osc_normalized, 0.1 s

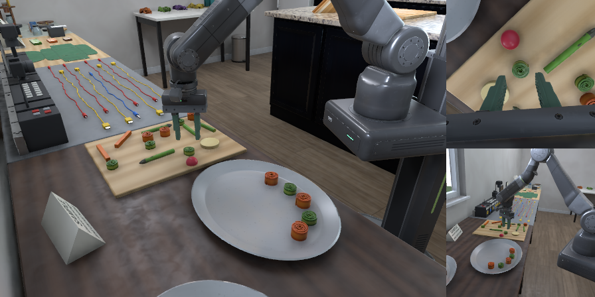R 616 4 71, 0 0 -100, 99 -17 0, 42. Camera 631 793 461, -12 -87 -49, -99 15 -2

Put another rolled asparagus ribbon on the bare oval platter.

[-0.001, -0.001, -0.042, 0.000, 0.001, -0.014, 0.24]
